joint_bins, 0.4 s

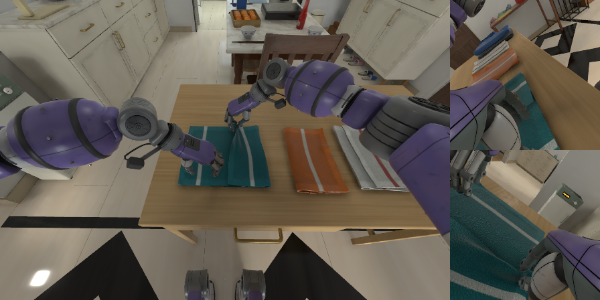R joints 104 26 -80 64 106 -63 -61, 591 -47 787, 0 -1 -100, 1 100 -1, 0, tips 15 48 120, 22 60 125, 3 59 124, -13 54 122. L joints 96 53 -80 121 88 -54 -30, 396 63 805, 0 -1 -100, 1 100 -1, 46, tips 15 -16 124, 21 -77 125, 4 -77 125, -13 -78 122. Torso joints 344. Base. Head 0 54. Camera 182 0 1213, 58 0 -81, 0 -100 0

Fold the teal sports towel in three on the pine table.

126 131 133 129 133 128 123 0 128 128 128 128 127 128 128 128 128 128 128 128 128 128 128 128 128 128 128 121 128 128 128 128 128 128 128 128 128 128 128 128 128 128 128 128 128 128
